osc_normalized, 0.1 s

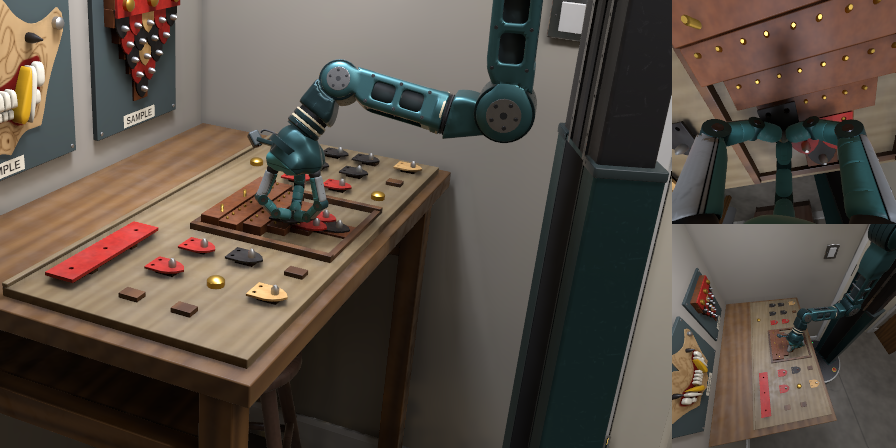R 375 -30 39, 0 0 -100, -92 -40 0, 7, tips 0 -12 135, 10 6 136, -10 6 136. Base. Camera 329 1295 601, -2 -92 -39, -100 -1 7

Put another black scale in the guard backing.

[0.001, 0.003, -0.014, 0.000, 0.000, 0.000, 1.00, 0.000, 0.000, 0.000, 0.000, 0.000, 0.000, 0.000, 0.000, 0.000, 0.000, 0.000, 0.000]
